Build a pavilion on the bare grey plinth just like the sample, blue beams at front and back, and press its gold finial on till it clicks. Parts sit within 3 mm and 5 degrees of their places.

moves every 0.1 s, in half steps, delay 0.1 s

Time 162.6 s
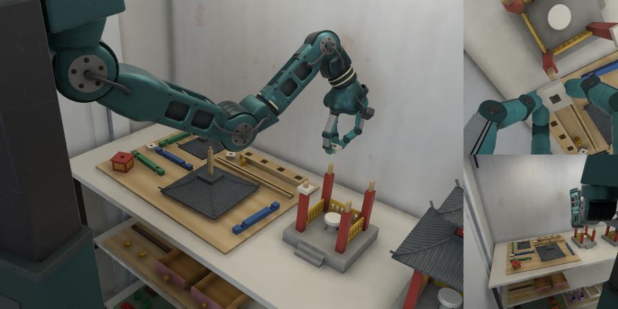C530 R563630487499600501402499522016t500494653i532518652m494503654e498608464

R500500500e511518505
Re509516504
Re507512504
Re505510503
Re505508503
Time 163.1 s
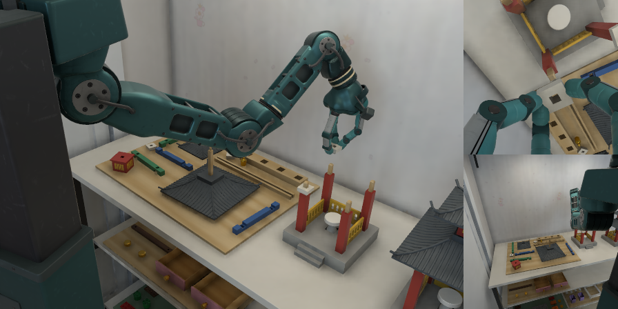C530 R563630487499600501402499522016t500494653i532518652m494503654e501613466

R499502502e503510504
hold
Re502506501
hold
hold
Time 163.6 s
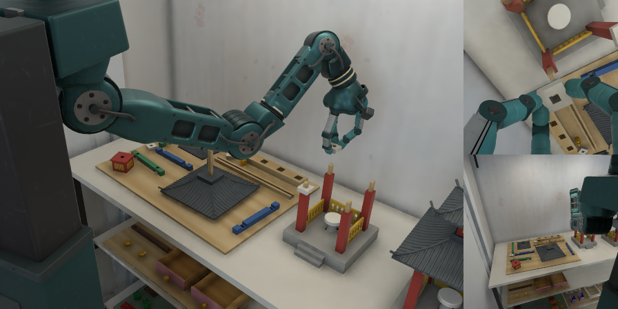C530 R563630487499600501402498522016t500494653i532518652m494503654e502615466

hold
hold
R498514499
R499528497
R501532498501498498500
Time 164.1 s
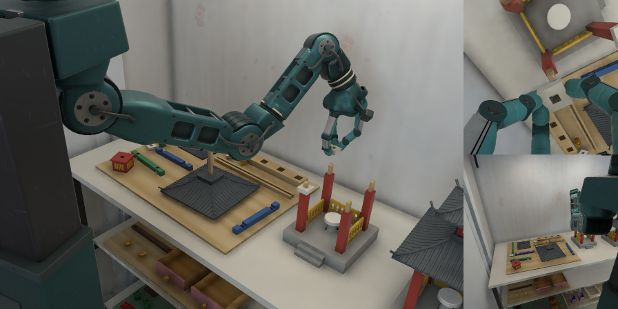C530 R563632487499600501402498522016t500494653i532518652m494503654e502615466

R500528500
R498516499
hold
hold
R500504500
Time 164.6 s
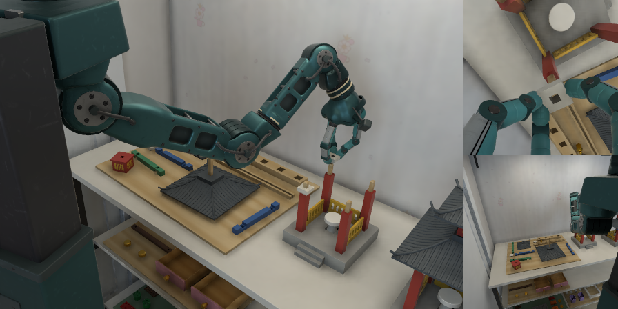C530 R563637487499600502402499521016t500494653i532518652m494503654e500619465

R500506500499500497500
R500508500
R499510502
R500510500
R500512500
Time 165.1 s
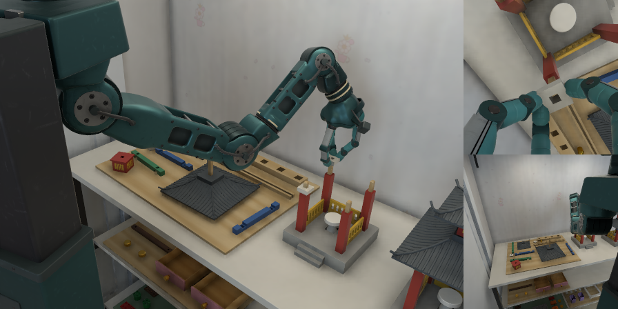C530 R563639487501600501402500521016t500494653i532518652m494503654e499621465

R500516500
R498522499
R498524499
R500524500
R500518500
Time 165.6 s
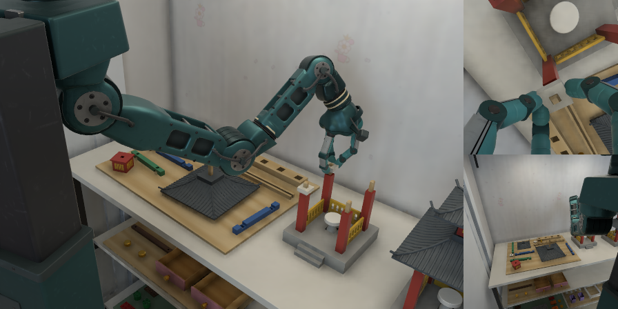C530 R563644487501600501402500521016t500494653i532518652m494503654e498624464

R500512500
hold
hold
Ri505503501
hold
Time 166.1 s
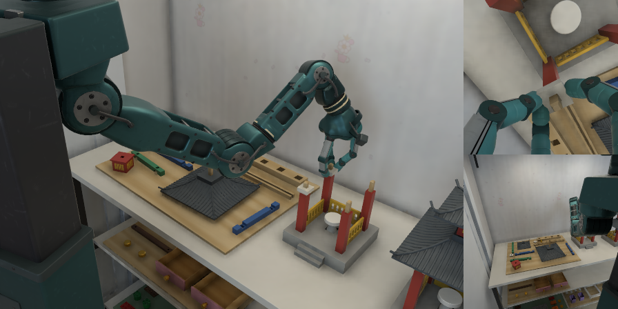C530 R563646487501600501402500521017t500494653i533519652m494503654e497625463

Ri506503501
Ri505503500
hold
hold
hold
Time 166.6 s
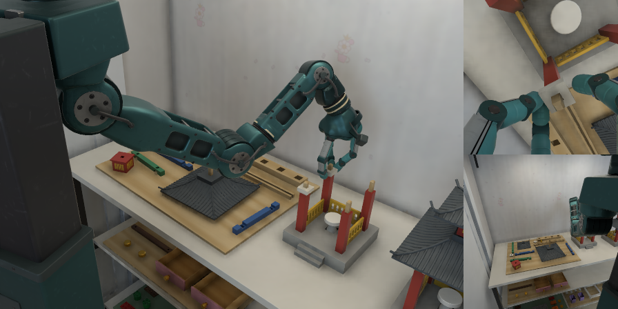C530 R563646487501600501402500521022t500494653i540523653m494503654e497625463

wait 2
R503500504
R504500504
R503490504
R502480501
R500470500
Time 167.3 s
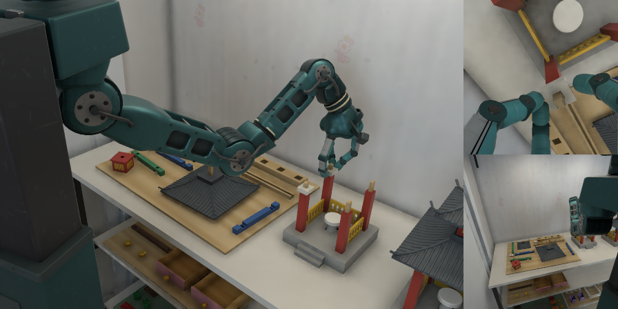C530 R564644488501600501402500521023t500494653i540523653m494503654e498623464

R496466503
R484468519500496500500
R470476538500490500500
R452494561500484500500
R436512578499482502500
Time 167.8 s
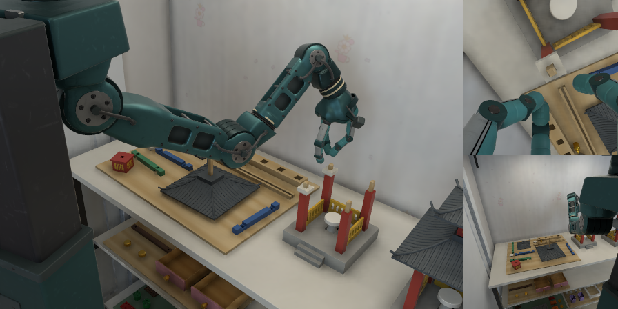C530 R557637495501600501401501514023t500494653i540523653m494503654e496621469

R429526583497480501500
R431528584500480500500
R431528584500480500500
R432528582500480500500
R432530582500480500500
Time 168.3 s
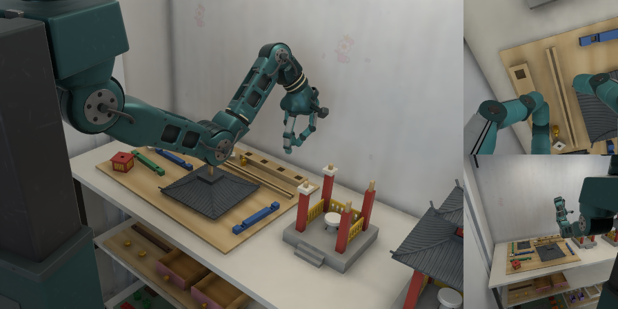C530 R540644516501600500400501497023t500494653i540523653m494503654e486626477

R433528585500478500500
R431528584499478502500
R431528584501480503500
R431528584502480501500
R431528584501480498500
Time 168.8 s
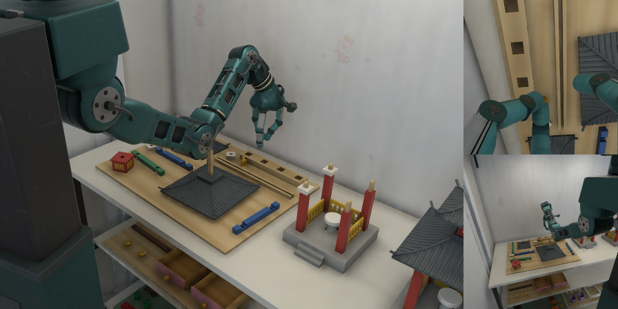C530 R520653541500600500403500476023t500494653i540523653m494503654e472627488

R431528584500480500500
R434528583502480501500
R436532580502480501500
R443534570500482500500
R462538546500488500500
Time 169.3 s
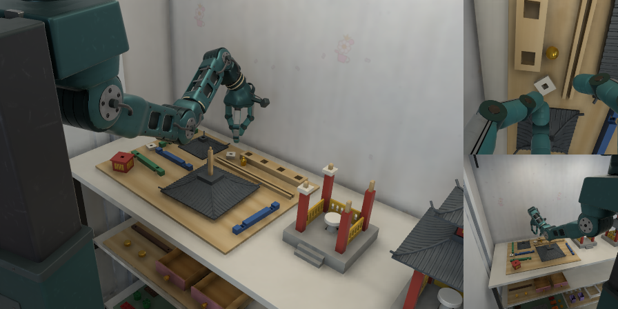C530 R503660561500600499408499460023t500494653i540523653m494503654e464623495

R483536521
R497524505
hold
hold
hold
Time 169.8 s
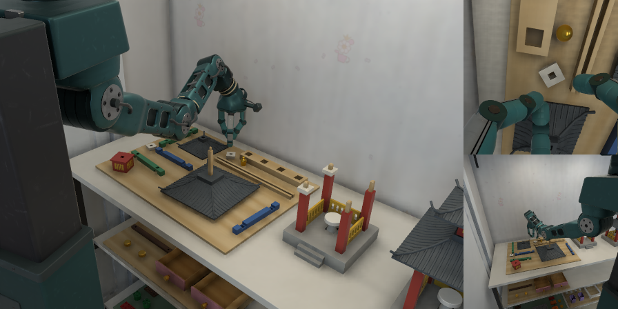C530 R500666565500600499410500457023t500494653i540523653m494503654e461622498

R501516498
R503532499503502499500
R503544499
R502546501
R500544500
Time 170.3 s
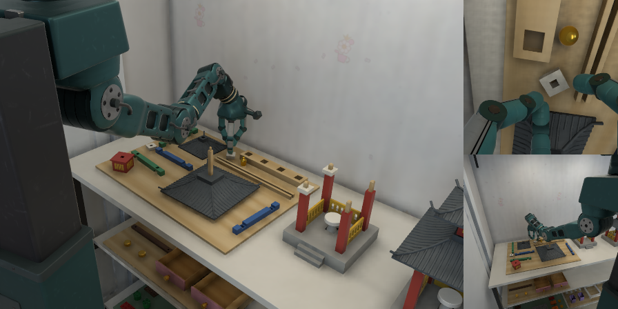C530 R500674565500600500409500458023t500494653i540523653m494503654e460624496

R500534500
R501520498
R500508496
hold
hold
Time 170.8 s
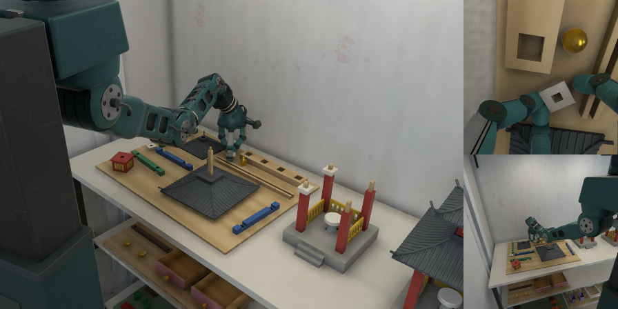C530 R500680565500600501409500458023t500494653i540523653m494503654e460625495

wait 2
Rt500502499i495497500m502499499
Rt500501499m501499499
Rt500501499
Ri495497500m501499499
Rt500502499i495497500
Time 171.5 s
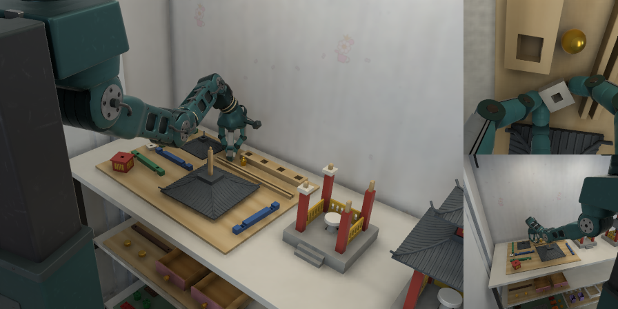C530 R500680565500600501409500458021t500492654i535520653m493504654e460625495

Ri495497500
Rt500503498i497498499m504498497
Rt500508495i492495497m510494494
Rt500512493i486492495m515491490
Rt500512493i486492495m516491490
hold
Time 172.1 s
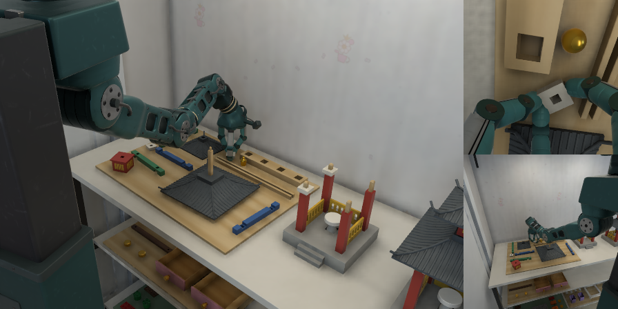C530 R500680565500600501409500458017t500493652i532519652m494504653e460625495

R500496500t500512494
R501486498
R508460488500502500500
R521436477500504500500
R536428460500508500500
